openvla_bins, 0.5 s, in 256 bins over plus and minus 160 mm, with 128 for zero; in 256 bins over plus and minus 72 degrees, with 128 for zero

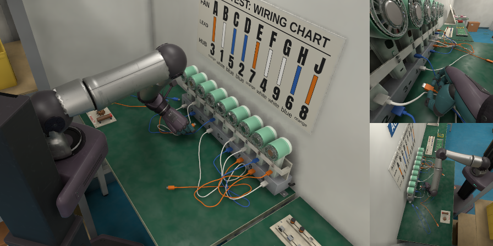R 25 22 1322, 50 40 77, 53 56 -63, 4, tips 18 33 106, 18 60 108, 6 45 62, -10 43 55, -22 42 51. Base. Camera 901, 1 -75 -66

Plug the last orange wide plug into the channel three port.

128 128 128 128 128 128 0 128 128 128 128 128 128 128 128 128 128 128 128 128 128 128 128 128 128
